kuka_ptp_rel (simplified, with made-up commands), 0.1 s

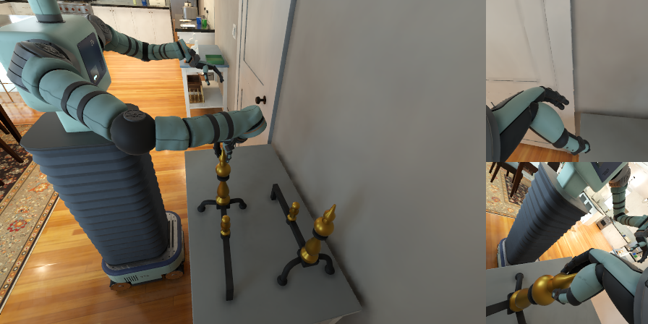R joints 58 58 -59 71 152 -109 -66, 454 -285 1077, 0 0 -100, -53 85 0, 26, tips 12 18 105, 18 58 106, 4 57 106. L joints 32 58 -31 122 55 -79 124, 500 202 1158, 32 -56 -76, -87 -50 0, 69, tips 13 1 104, 18 -81 106, 3 -80 106. Torso joints 425. Base. Camera 350 -865 1552, 22 73 -64, 97 -24 6

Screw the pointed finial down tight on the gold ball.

R: PTP_REL {A1 -1.44, A2 2.20, A3 0.45, A4 3.09, A5 -2.37, A6 6.72, A7 3.16}
R: GRIP(8.7)
R: SET_thumb({thumb_x 0.5, thumb_y 5.4, thumb_z -2.0})
R: SET_index({index_x -0.4, index_y -3.1, index_z -1.2})
R: SET_middle({middle_x 0.0, middle_y -1.6, middle_z -1.1})
L: GRIP(69.6)
